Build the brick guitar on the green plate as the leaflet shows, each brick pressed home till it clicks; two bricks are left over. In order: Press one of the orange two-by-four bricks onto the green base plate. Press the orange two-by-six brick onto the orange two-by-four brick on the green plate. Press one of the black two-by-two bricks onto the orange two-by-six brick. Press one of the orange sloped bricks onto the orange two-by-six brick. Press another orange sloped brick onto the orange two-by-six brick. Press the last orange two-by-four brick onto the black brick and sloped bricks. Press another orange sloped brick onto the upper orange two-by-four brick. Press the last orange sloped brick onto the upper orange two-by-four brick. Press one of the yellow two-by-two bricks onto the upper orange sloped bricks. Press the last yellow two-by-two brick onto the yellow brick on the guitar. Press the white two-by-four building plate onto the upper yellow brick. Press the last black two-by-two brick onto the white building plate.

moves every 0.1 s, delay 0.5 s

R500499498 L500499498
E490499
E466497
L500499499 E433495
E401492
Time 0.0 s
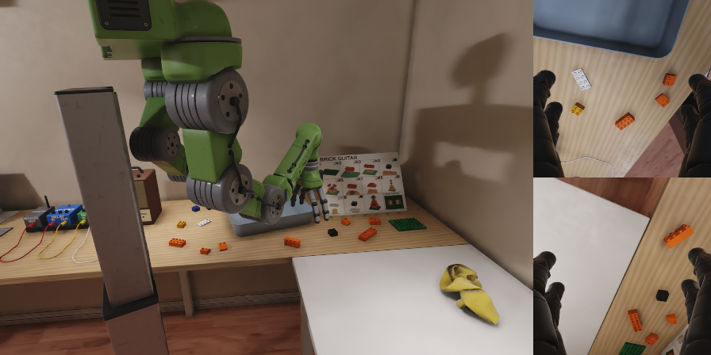C518 R534607487500600500456500590126t518426647i518574647m482574647r482426647e495571426 L452604559500600500544500410126t518574647i518426647m482426647r482574647e432565488

E380491
E375490
E388491
E417493
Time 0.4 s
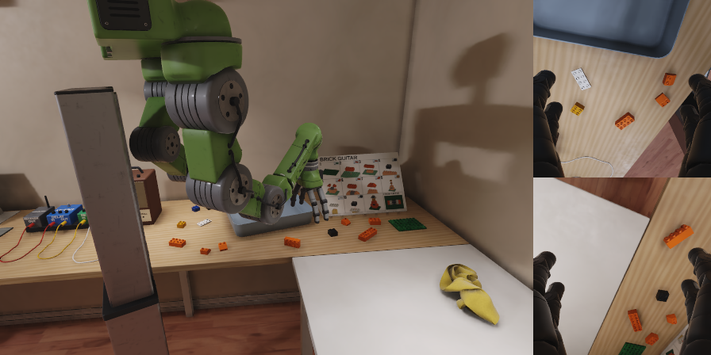C518 R534607487500600500456500590126t518426647i518574647m482574647r482426647e495571426 L452604559500600500544500410126t518574647i518426647m482426647r482574647e432565488

hold
hold
hold
hold
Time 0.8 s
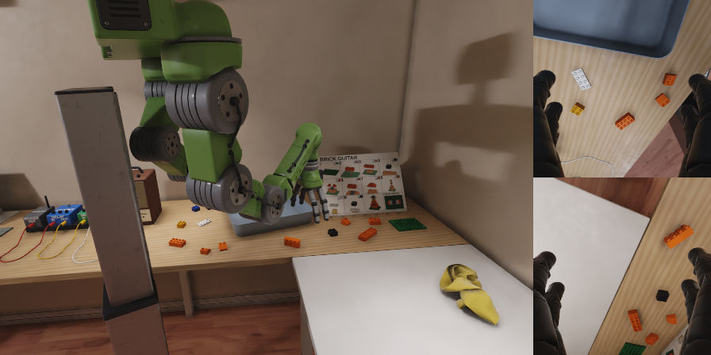C518 R534607487500600500456500590126t518426647i518574647m482574647r482426647e495571426 L452603559500600500544500410126t518574647i518426647m482426647r482574647e432565488

hold
hold
hold
hold
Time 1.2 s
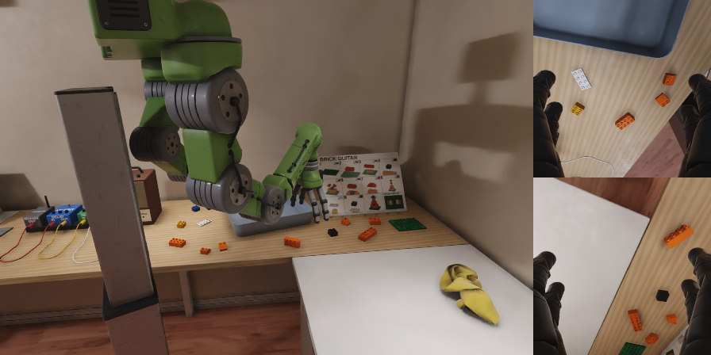C518 R534607487500600500456500590126t518426647i518574647m482574647r482426647e495571426 L452603559500600500544500410126t518574647i518426647m482426647r482574647e432565488

Le499505501
Re500500501 Le497509502
hold
R501499500
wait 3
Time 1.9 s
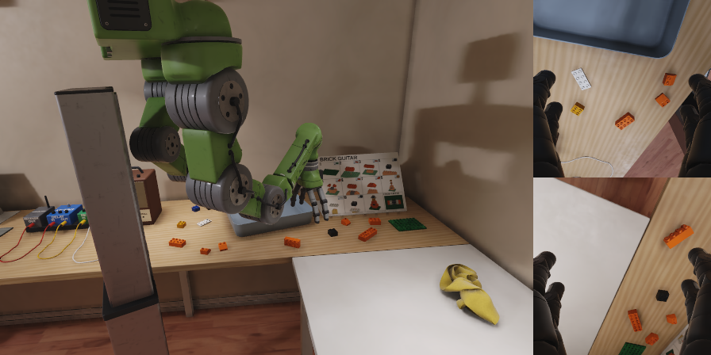C518 R534607487500600500456500590126t518426647i518574647m482574647r482426647e495571426 L452603559500600500544500410126t518574647i518426647m482426647r482574647e432566488

B500500503
B500499509
B501497518
B501496527
B502495536
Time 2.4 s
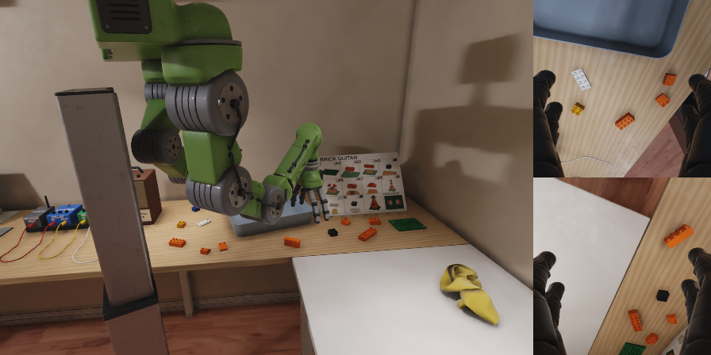C518 R534607487500600500456500590126t518426647i518574647m482574647r482426647e495571426 L452603559500600500544500410126t518574647i518426647m482426647r482574647e432568489

B502494544
B502493552
B502492558
B503492564
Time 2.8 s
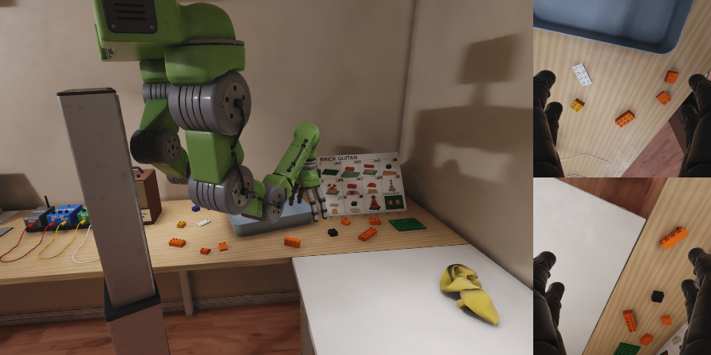C518 R532607490500600500452500588126t518426647i518574647m482574647r482426647e495571427 L447604559500600500548500412126t518574647i518426647m482426647r482574647e431568488

B503491569
B503490574
B504489578
B504489581
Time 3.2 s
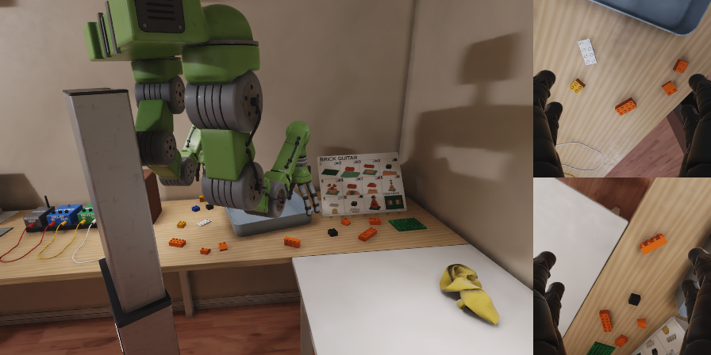C518 R525607501500600500441500580126t518426647i518574647m482574647r482426647e497571433 L432603557500600500559500419126t518574647i518426647m482426647r482574647e425567486

B504489583
B504489584
B504489584
B504489583
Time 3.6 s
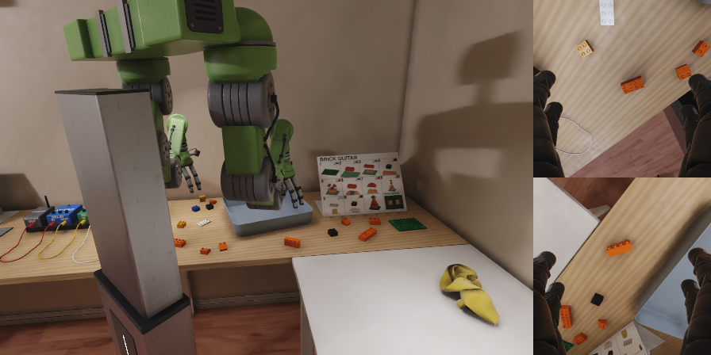C518 R511607515500600500425500566126t518426647i518574647m482574647r482426647e498571443 L408604551500600500575500434126t518574647i518426647m482426647r482574647e417568480

B504489581
B503490578
B503490574
B503491570
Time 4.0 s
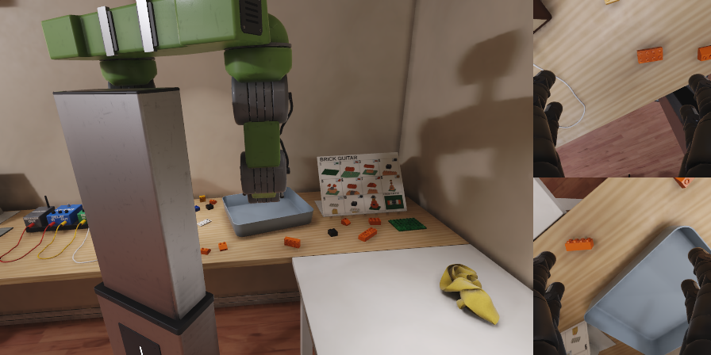C518 R491607528500600500411500546126t518426647i518574647m482574647r482426647e496571455 L383603537500600500589500454126t518574647i518426647m482426647r482574647e409567471

B503491564
B503492557
B502493551
B502495544
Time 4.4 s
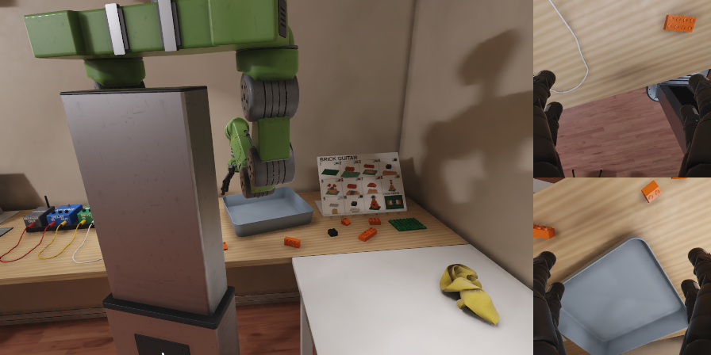C518 R470607535500600500403500524126t518426647i518574647m482574647r482426647e492571465 L362603519500600500597500476126t518574647i518426647m482426647r482574647e403567460

B501496535
B501496527
B501497519
B501499510
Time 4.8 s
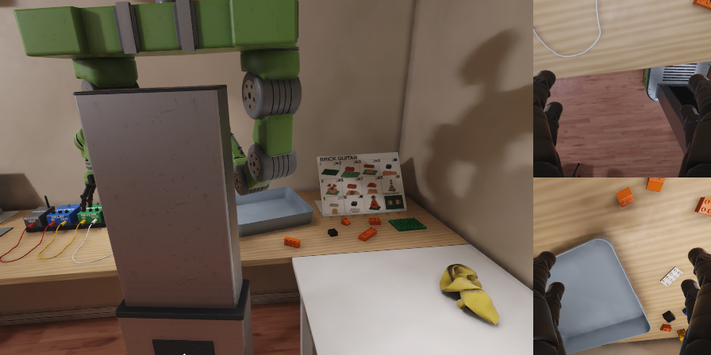C518 R452607537500600500400500505126t518426647i518574647m482574647r482426647e487571473 L349603501500600500600500495126t518574647i518426647m482426647r482574647e401568451

hold
hold
hold
hold
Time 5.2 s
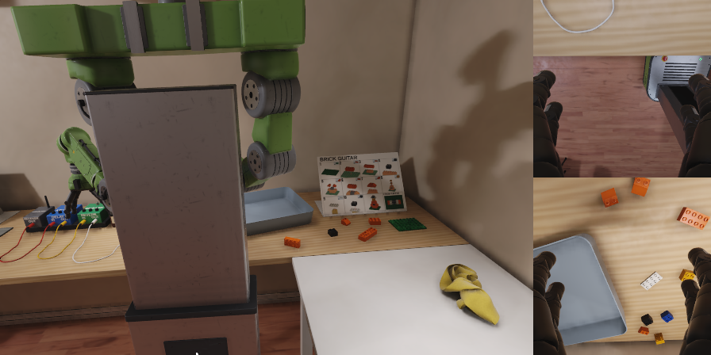C518 R443607537500600500400500495126t518426647i518574647m482574647r482426647e483571477 L344604491500600500600500505126t518574647i518426647m482426647r482574647e400568446

R513505498500502500500t500503500i500497500m500497500r500503500
R527511498500505500500t500509500i500491500m500491500r500509500e516505489 Le500501500
R542519497500508500500t500512500i500488500m500488500r500512500
R552523496500510500500t500510500i500489500m500489500r500511500
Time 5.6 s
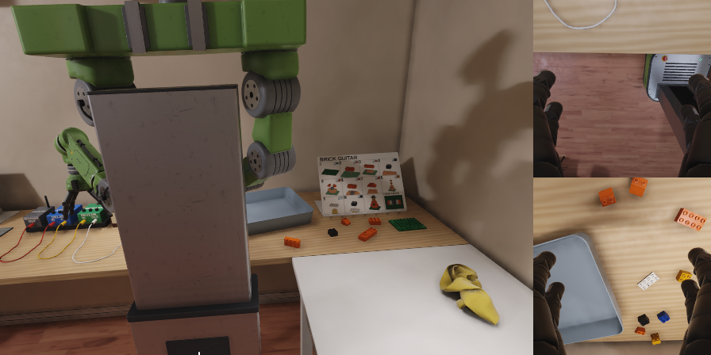C518 R442607537500600500400500494126t518426647i518574647m482574647r482426647e482571478 L343604490500600500600500506126t518574647i518426647m482426647r482574647e400568445

R557526494500510500500t500508500i500489500m500489500r500511500
R557525493500510500500t500506500i500489500m500489500r500511500
R556525491500510500500t500505500i500489500m500489500r500511500
R555525489500510499500t500506500i500496500m500496500r500504500
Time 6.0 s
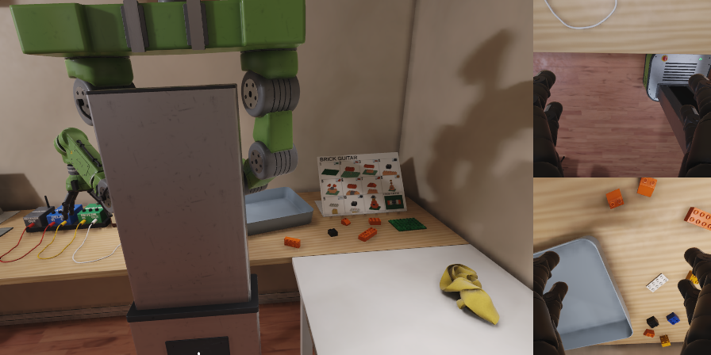C518 R449610537500600500400500499119t518432647i518568647m482568647r482432647e486573475 L343603490500600500600500506126t518574647i518426647m482426647r482574647e400568445

R555524487500510499500t500507500i500496500m500496500r500504500
R554523485501510499500t500503500i500499500m500499500r500501500
R554523484501509499500t500505500i500484499m500484499r500516499
R553522482500509499500t500499500i500499500m500499500r500501500
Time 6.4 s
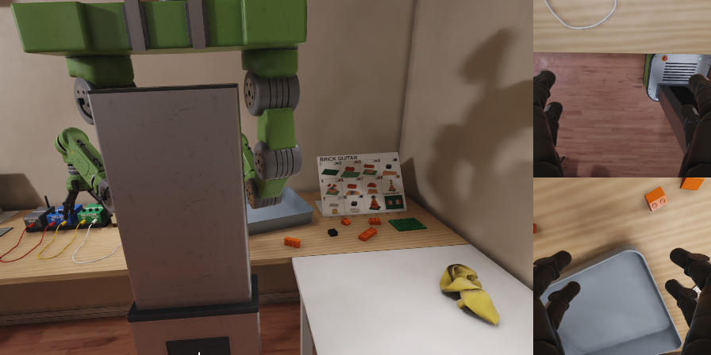C518 R472621533499600500401499514095t518443647i518554647m482554647r482446647e497580465 L344603490500600500600500506126t518574647i518426647m482426647r482574647e400568445

R551521481500509499500t500502500i500499500m500499500r500501500
R547520482500508499500t500502500i500506500m500506500r500494500
R538516485500506499500
R527510490500505499500
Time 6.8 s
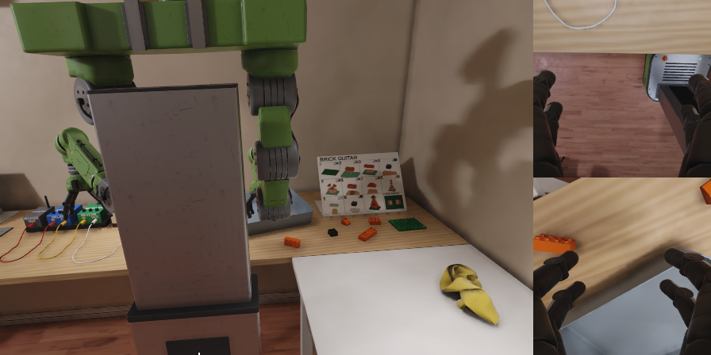C518 R493630528499600500404499527084t518449647i518550647m482550647r482450647e503584453 L344603490500600500600500506126t518574647i518426647m482426647r482574647e400568445

R514505495
hold
hold
hold
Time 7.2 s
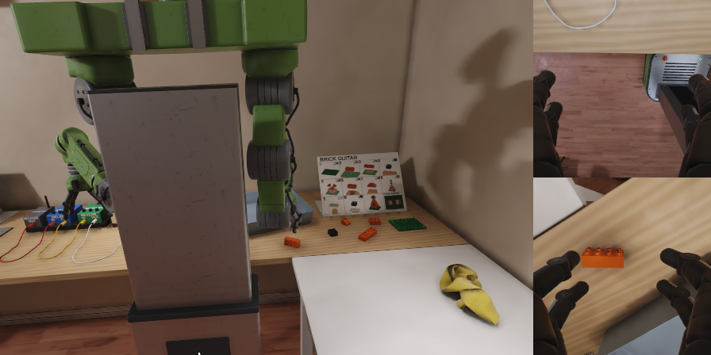C518 R514639520499600500408499539079t518451647i518546647m482546647r482454647e504586444 L344603490500600500600500506126t518574647i518426647m482426647r482574647e400568445

R500486499502500499500
R500472498504500498500
R500457497506500497500
R499446497508500496500
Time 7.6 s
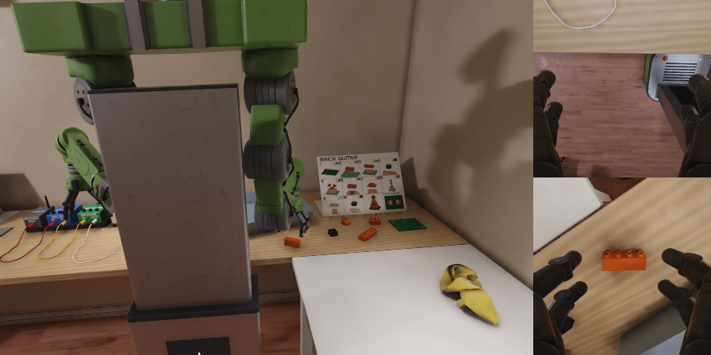C518 R521642517499600500410499543079t518452647i518547647m482547647r482453647e503586442 L344603490500600500600500506126t518574647i518426647m482426647r482574647e400568445

R498441497511500495500
R498448497514500493500
R499479495518500491500
R499513495521500490500
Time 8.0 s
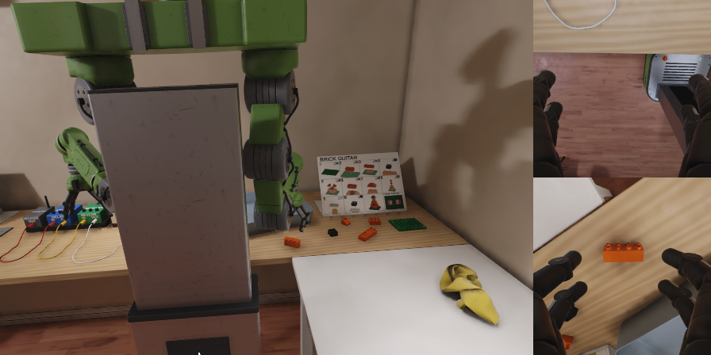C518 R521634517502600504410500543079t518452647i518547647m482547647r482453647e503586441 L344603490500600500600500506126t518574647i518426647m482426647r482574647e400568445

R498538497518500493500
R498551498513500496500
R499557498509500497500
R499556498508500497500
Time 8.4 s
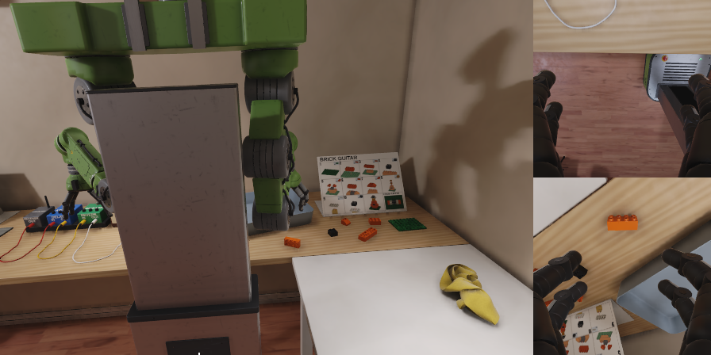C518 R520612516512597523410501543079t518452647i518547647m482547647r482453647e502582435 L344603490500600500600500506126t518574647i518426647m482426647r482574647e400568445

R499545498507500498500
R499531499505500499500
R499517498
hold
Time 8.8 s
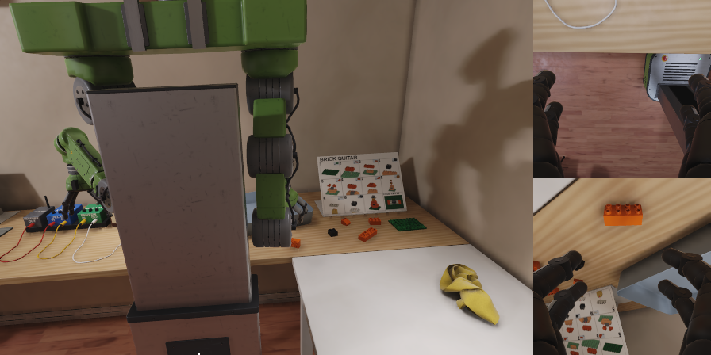C518 R520629516521588542410501544079t518452647i518547647m482547647r482453647e502582415 L344603490500600500600500506126t518574647i518426647m482426647r482574647e400568445

R500501499
hold
R501501501
R505503510
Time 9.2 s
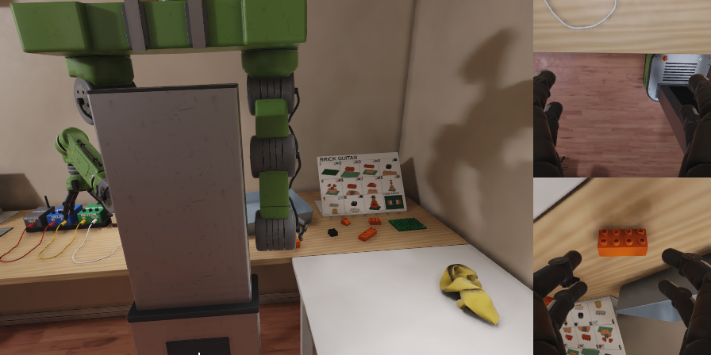C518 R520645516524584549410501544079t518452647i518547647m482547647r482453647e503581409 L344603490500600500600500506126t518574647i518426647m482426647r482574647e400568445

R509506518
R508511518
R506517512
R503518506
R501514501t500503500i500497500m500497500r500503500
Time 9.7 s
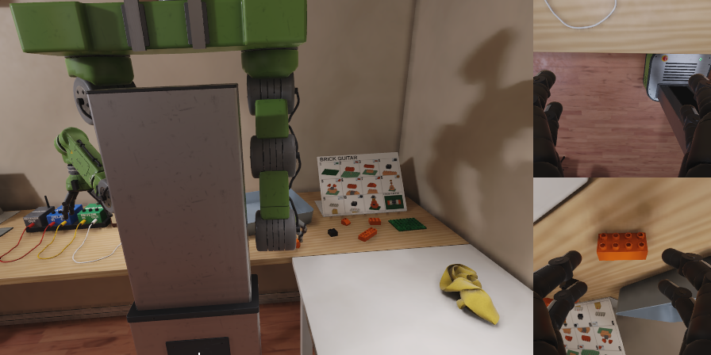C518 R520646515524584549410500544079t518452647i518547647m482547647r482453647e504581409 L344603490500600500600500506126t518574647i518426647m482426647r482574647e400568445

R500508499t500508500i500492500m500492500r500508500
R500504499t500503500i500495500m500495500r500505500
Rt500515498i500478497m500478497r500522497
Rt500502500i500497500m500497500r500503500
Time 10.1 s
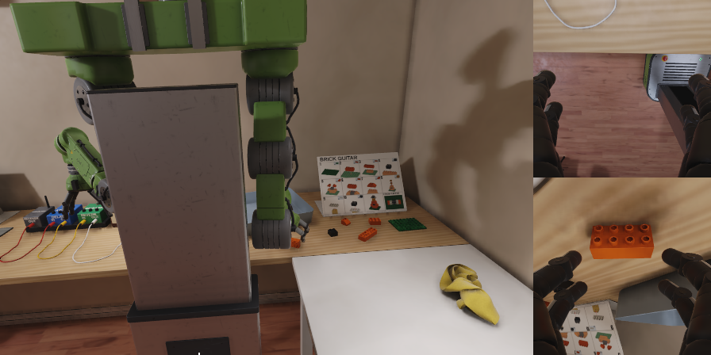C518 R523651522524584549410500544079t518452647i518547647m482547647r482453647e502584416 L344603490500600500600500506126t518574647i518426647m482426647r482574647e400568445

R501500499t500501500i500498500m500498500r500502500
Rt500505499i500492499m500497500r500503500
Rt500509498i500487498m500490498r500510498
Rt500508499
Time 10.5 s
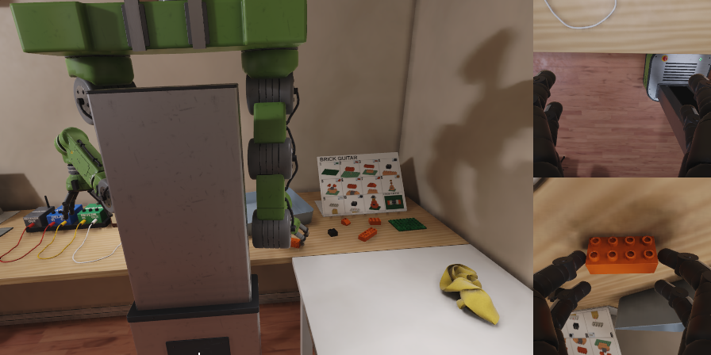C518 R523655523524584549410500544070t518457647i518543647m482543647r482457647e502585417 L344603490500600500600500506126t518574647i518426647m482426647r482574647e400568445

Rt500508499m500495499r500505499
Rt500506500i500491499m500501501r500499501
R501500501498500501500t500504500i500494500m500505502r500495502
R503501505487500506500i500495500m500505501r500495501
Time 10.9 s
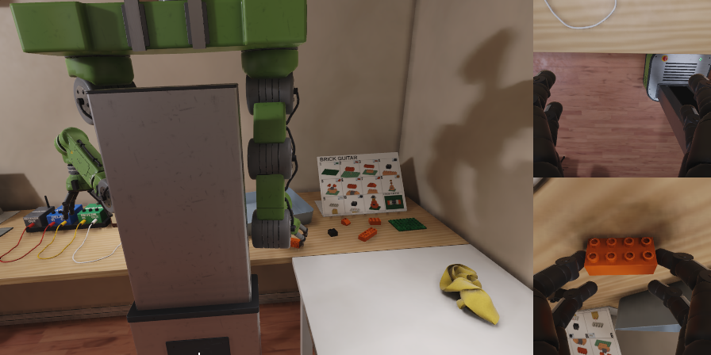C518 R523655523524584549410500544061t518460647i518538646m482535646r482465646e501585417 L344603490500600500600500506126t518574647i518426647m482426647r482574647e400568445

R505503509475500511500t500503500i500496500m500504501r500496501
R505504512468499514500m500503500r500497500
R505503514468500514500i500496500m500503500
R504501512477500510500t500502500r500498500
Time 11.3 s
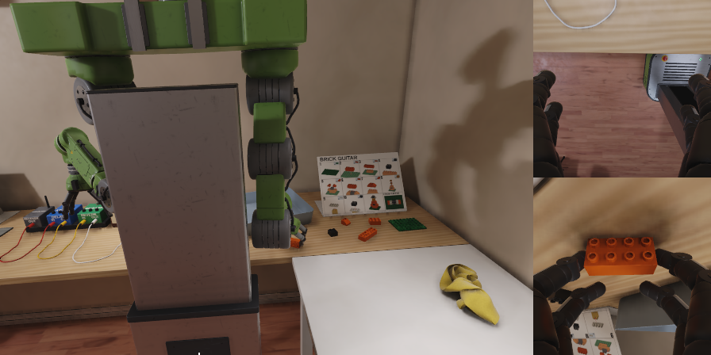C518 R523655523524584549410500544059t518461646i518537646m482526645r482474645e501585417 L344603490500600500600500506126t518574647i518426647m482426647r482574647e400568445

R504500509487500506500
R503501505i500497500
R503502504r500499500
R502503504
